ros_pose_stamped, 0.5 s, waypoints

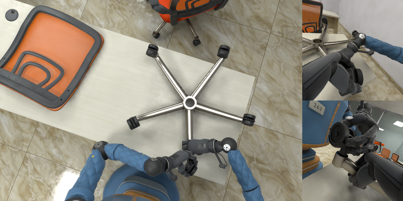R 450 -116 29, -29 29 -91, -14 93 34, 0, tips 16 40 121, 24 49 123, 6 46 122, -13 55 119. L 390 -143 128, -31 -69 -65, -95 24 20, 46, tips 18 -10 124, 26 -69 124, 6 -76 123, -14 -67 120. Camera 458 68 1300, 14 5 -99, 32 -95 0
right_pose: {position: {x: 0.4498, y: -0.1163, z: 0.0294}, orientation: {x: 0.093, y: -0.973, z: -0.163, w: 0.135}}
right_gripper: {position: 0.0000}
right_thumb: {thumb_x: 0.0156, thumb_y: 0.0403, thumb_z: 0.1211}
right_index: {index_x: 0.0237, index_y: 0.0489, index_z: 0.1230}
right_middle: {middle_x: 0.0056, middle_y: 0.0455, middle_z: 0.1223}
right_ring: {ring_x: -0.0133, ring_y: 0.0547, ring_z: 0.1189}
left_pose: {position: {x: 0.3896, y: -0.1428, z: 0.1283}, orientation: {x: 0.592, y: -0.689, z: 0.179, w: 0.378}}
left_gripper: {position: 0.0462}
left_thumb: {thumb_x: 0.0178, thumb_y: -0.0099, thumb_z: 0.1236}
left_index: {index_x: 0.0256, index_y: -0.0694, index_z: 0.1241}
left_middle: {middle_x: 0.0056, middle_y: -0.0758, middle_z: 0.1233}
left_ring: {ring_x: -0.0144, ring_y: -0.0673, ring_z: 0.1205}

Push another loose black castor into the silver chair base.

right_pose: {position: {x: 0.4504, y: -0.1144, z: 0.0448}, orientation: {x: 0.096, y: -0.974, z: -0.159, w: 0.128}}
right_thumb: {thumb_x: 0.0208, thumb_y: 0.0682, thumb_z: 0.1073}
right_index: {index_x: 0.0226, index_y: 0.0324, index_z: 0.1147}
right_middle: {middle_x: 0.0056, middle_y: 0.0398, middle_z: 0.1186}
right_ring: {ring_x: -0.0135, ring_y: 0.0550, ring_z: 0.1188}
left_pose: {position: {x: 0.3892, y: -0.1392, z: 0.1113}, orientation: {x: 0.591, y: -0.687, z: 0.186, w: 0.379}}
left_gripper: {position: 0.0311}
left_thumb: {thumb_x: 0.0203, thumb_y: -0.0523, thumb_z: 0.1128}
left_index: {index_x: 0.0239, index_y: -0.0516, index_z: 0.1189}
left_middle: {middle_x: 0.0056, middle_y: -0.0672, middle_z: 0.1220}
left_ring: {ring_x: -0.0144, ring_y: -0.0664, ring_z: 0.1203}
